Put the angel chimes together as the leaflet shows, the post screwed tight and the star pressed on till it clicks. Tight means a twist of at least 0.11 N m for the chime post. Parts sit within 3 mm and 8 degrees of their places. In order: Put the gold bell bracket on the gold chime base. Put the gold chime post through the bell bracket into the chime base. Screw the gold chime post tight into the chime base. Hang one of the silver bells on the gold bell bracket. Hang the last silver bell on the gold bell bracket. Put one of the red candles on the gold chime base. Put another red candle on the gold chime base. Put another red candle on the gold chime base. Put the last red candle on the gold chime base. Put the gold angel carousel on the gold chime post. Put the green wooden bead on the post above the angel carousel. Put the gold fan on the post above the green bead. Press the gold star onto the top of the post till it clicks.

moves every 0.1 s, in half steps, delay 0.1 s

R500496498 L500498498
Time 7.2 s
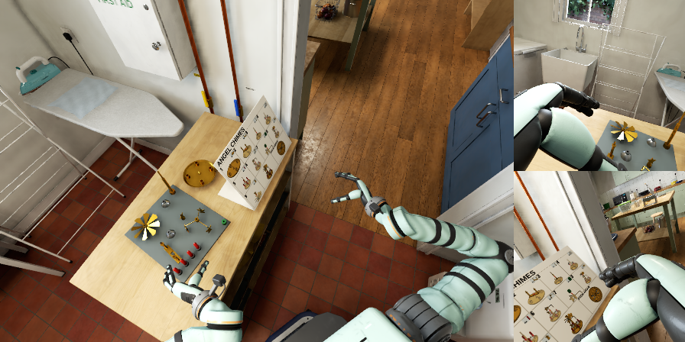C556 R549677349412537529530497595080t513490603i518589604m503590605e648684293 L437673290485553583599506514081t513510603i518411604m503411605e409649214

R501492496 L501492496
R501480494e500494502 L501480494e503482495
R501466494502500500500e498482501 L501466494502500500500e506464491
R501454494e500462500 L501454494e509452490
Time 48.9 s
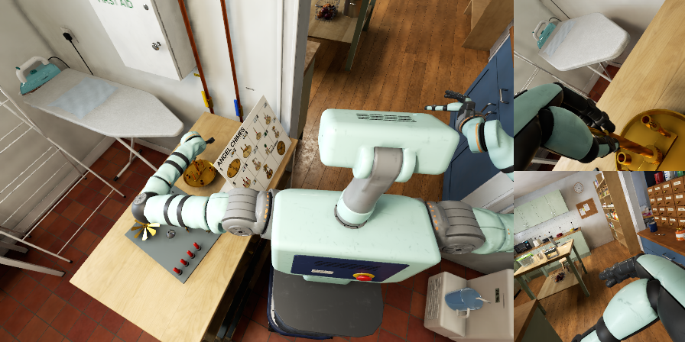C556 R631641403449537578583497556080t513490603i518589604m503590605e673648297 L411716415500600500569500428004t514471605i520454605m505454605e406661329

L502500499500602500500
L502500499500596498500
L500500500500592498500e499488498
L498500500500590500500m500506497
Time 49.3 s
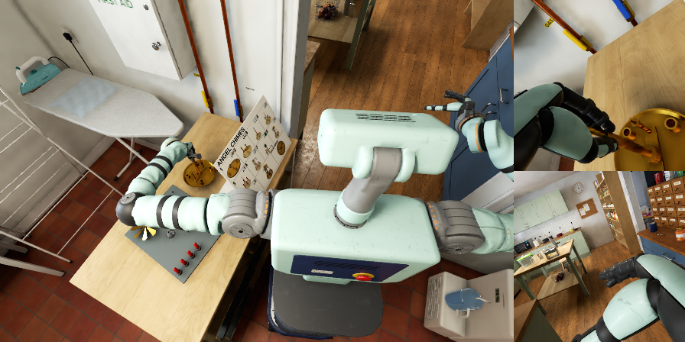C556 R630641403449537578583497556080t513490603i518589604m503590605e673648297 L412716415500600499501499400004t513470605i520454605m506453606e403649323

L500498500500592498500
L502498500500600498500
L502498500502604499500
L502498500500604498500
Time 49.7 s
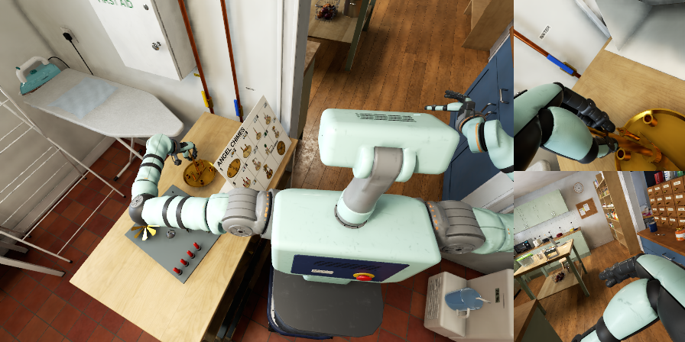C556 R630641403449537578583497556080t513490603i518589604m503590605e673648297 L411716415499600500435499424004t513470605i520454605m506453605e406659327

L504498499500604500500
L504498499500604500500
L502498499498604500500
L502498499498606501500t498491497m499504498
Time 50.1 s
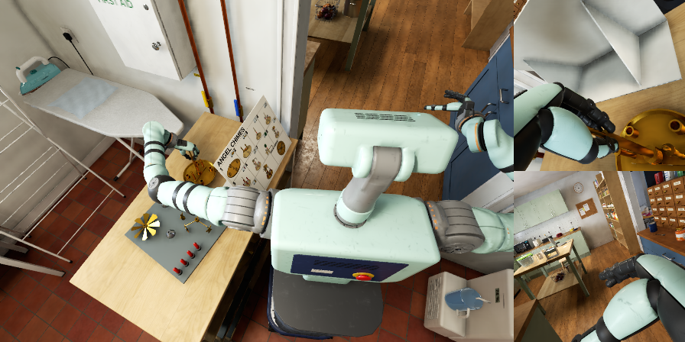C556 R630641403449537578583497556080t513490603i518589604m503590605e673648297 L412716415501600501400501492004t513471605i520454605m506453605e413665346

L503498497500606502500
L503498497500604502500
L502496499500580502500
L502496499500540502500
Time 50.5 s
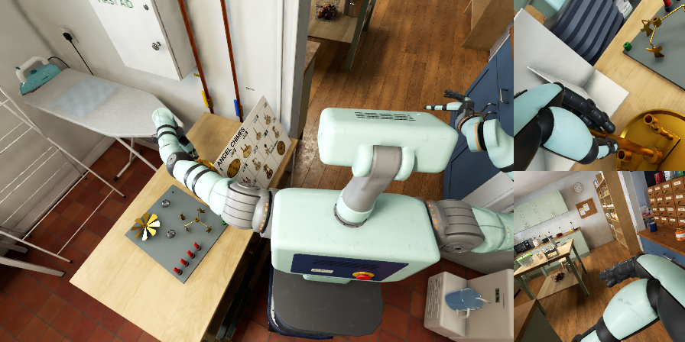C556 R630641403449537578583497556080t513490603i518589604m503590605e673648297 L412716414501600501423500563004t513471605i520454605m505454605e424662366

hold
hold
hold
L503498497500456500500t499495499i500501500m500502500e480500481
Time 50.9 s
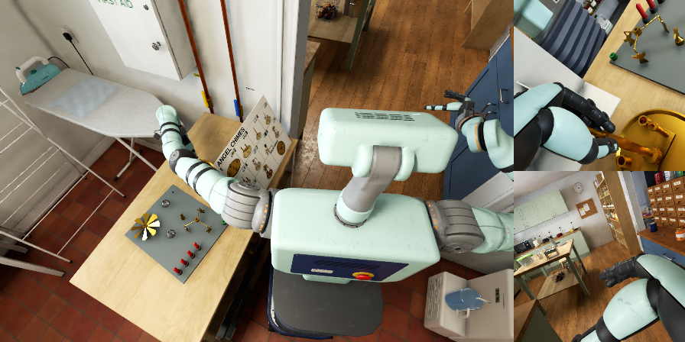C556 R630641403449537578583497556080t513490603i518589604m503590605e673648297 L412716414500600500429500571004t513471605i520454605m505453605e426661369

L503498497500412500500t500501500i500501500m500501500
L501498496500398500500i500499500m500499500
L501498496500396498500t501501500i500498500m500498500
L501498496500396498500t501501500i500497500m500497500
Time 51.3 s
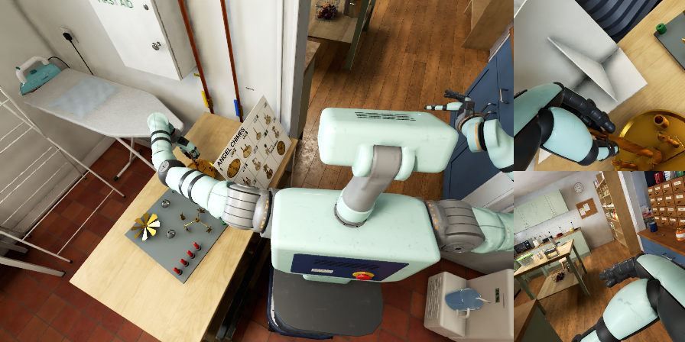C556 R630641403449537578583497556080t513490603i518589604m503590605e673648297 L412716414499600500402500518007t512473605i520454605m505453605e419662359

L499496498502396499500t501502500i500496500m500497500
L500496498502396499500t501504500i500494500m500495500
L500496498502396499500t501502500m500495500e463460406
L500494498502394499500i500496500
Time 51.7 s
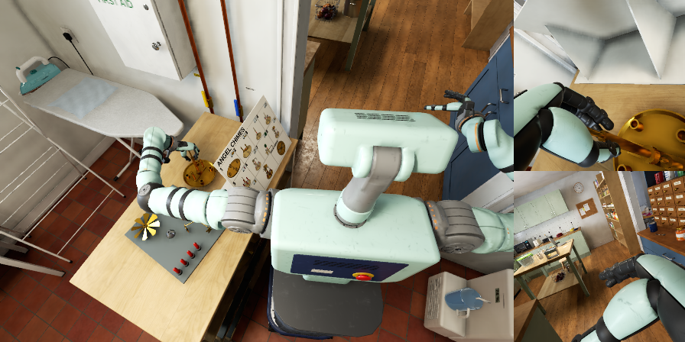C556 R630641403449537578583497556080t513490603i518589604m503590605e673648297 L412717414499600499418499443014t513476605i520449605m505449605e408661337

L501496496502398500500
L502496499502412500500
L504498499502426499500
L502498499502432499500
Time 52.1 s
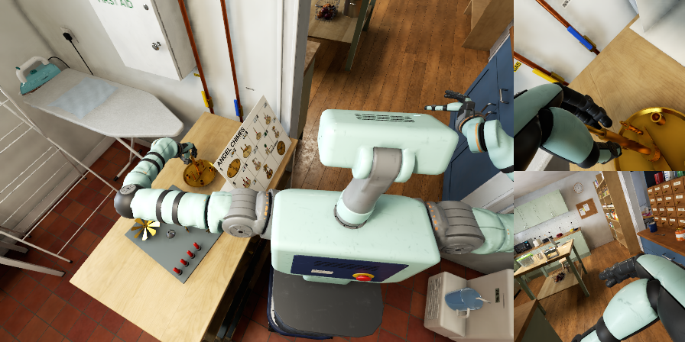C556 R630641403449537578583497556080t513490603i518589604m503590605e673648297 L411716414499600499475499403018t513476605i520446605m505446605e404645326

L503496497500432498500e500482498
L502496499500430498500e496538484
L498496500502424500500
L496494499501410502500
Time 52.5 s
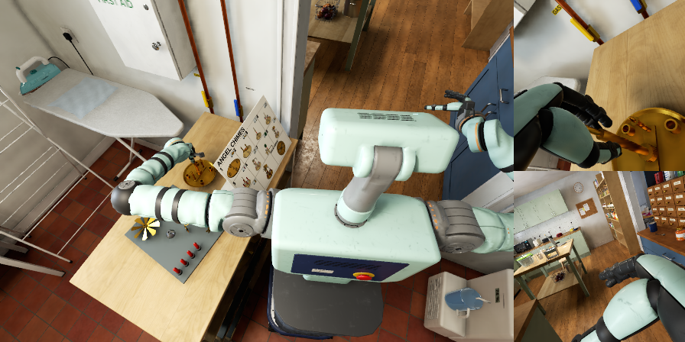C556 R631641403449537578583497556080t513490603i518589604m503590605e673648297 L412717414501600499527498404018t513476605i520446605m505446605e404640326

L498494501501400502500
L500494502501396502500
L500496500500396502500
L502498500498396501500
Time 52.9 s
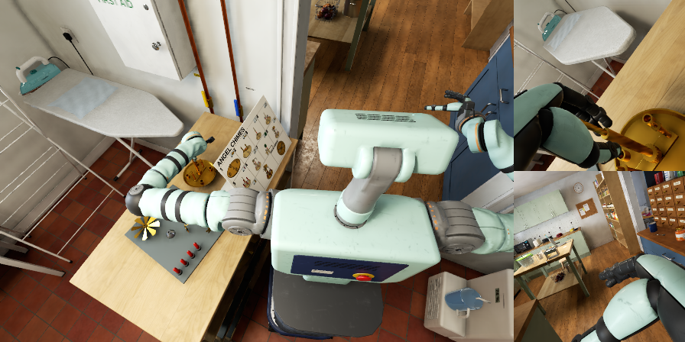C556 R630641403449537578583497556080t513490603i518589604m503590605e673648297 L411716414501600501586499448018t513476605i520446605m505446605e405653331

L502498500498408501500
L502496500498446501500
L503496497498482501500
L501496496
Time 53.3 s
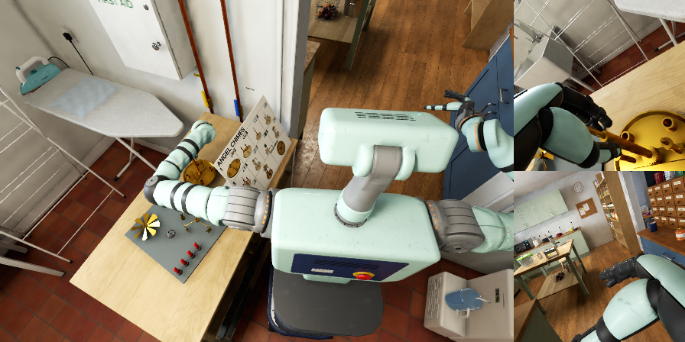C556 R631641403449537578583497556080t513490603i518589604m503590605e673648297 L411716415500600500600500499018t513476605i520446605m505446605e411662344

hold
Lt500494500i500503500m500504500
Lt500493500i500504500m500505500
L500498498t499493500i500504500m500505500
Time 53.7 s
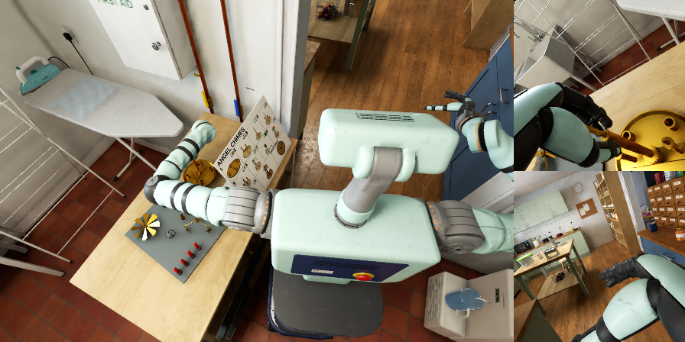C556 R631641403449537578583497556080t513490603i518589604m503590605e673648297 L411716415500600500600500499014t513474605i520447605m505447605e411662344

Lt499493499i500505500m500506499
Lt500499499i500505500m500505500
Li500505500m500503500
Lt500496499i499501500m500501500
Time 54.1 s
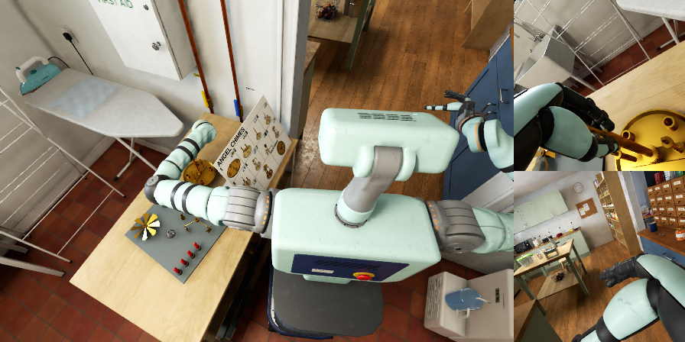C556 R631641403449537578583497556080t513490603i518589604m503590605e673648297 L412716415500600500600500499006t513471605i520452606m505452606e411662344

Lt500490497i499501499m500502498
L500498498500510500500t500489497i499501499
L501498496500546500500t500491498
L499498496500582500500
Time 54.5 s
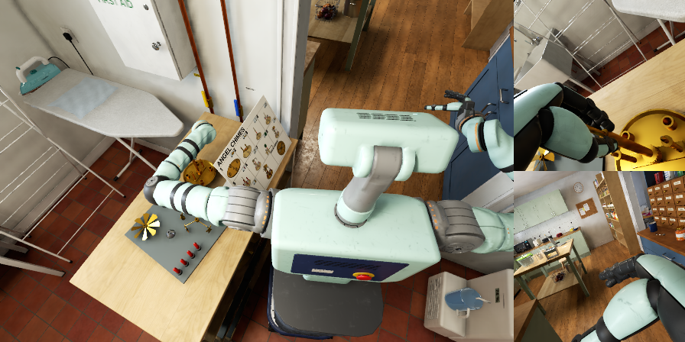C556 R631641403449537578583497556080t513490603i518589604m503590605e673648297 L412716415500600500600500492005t513470605i520452605m505452605e411662344

L497496495500600498500t500492498i499503499m500503499
L499498498500604498500i499504499
L499498498502604500500t499491497i499505498
L500498498502602499500t498492497
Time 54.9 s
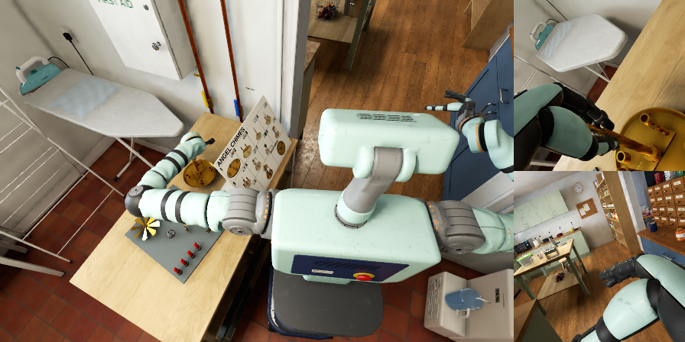C556 R631641403449537578583497556080t513490603i518589604m503590605e673648297 L412716414500600499568499427005t514469605i520451606m505452605e405653331

L500498498500594498500
L502498499500584498500m500504498
L502498499500578500500
L500498500502572500500e499520498
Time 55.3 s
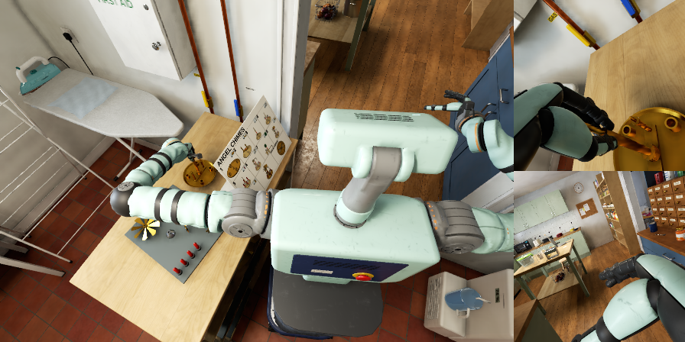C556 R630641403449537578583497556080t513490603i518589604m503590605e673648297 L411716414500600499507499400004t513468604i520451605m505451605e404641326

L500496500502570500500e499574485
L500496498500580498500
L500496498500592498500
L502496500500600498500
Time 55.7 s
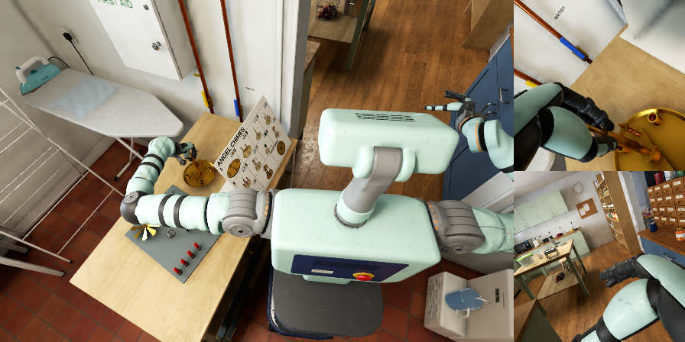C556 R630641403449537578583497556080t513490603i518589604m503590605e673648297 L411716414500600499450499413005t513469604i520451605m505451605e404652325

L502496500500604500500
L502496499502604500500
L502496499500602502500
L502496499499602504500
